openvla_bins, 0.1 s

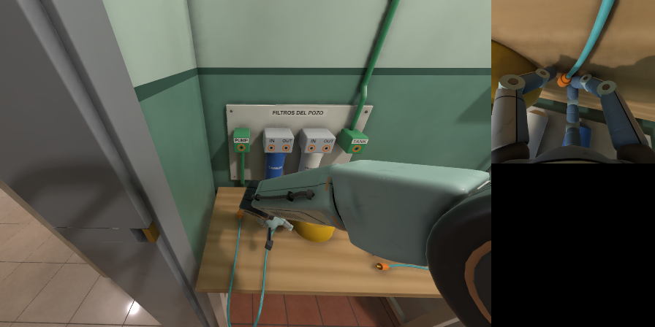R 110 205 596, 32 48 82, -78 -37 51, 18, tips 0 -35 147, 5 2 144, -9 5 147. Base. Camera 523, 0 -82 -57

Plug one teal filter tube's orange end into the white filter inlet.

127 129 129 128 128 128 30 128 128 128 128 128 128 128 128 128 128 128 128
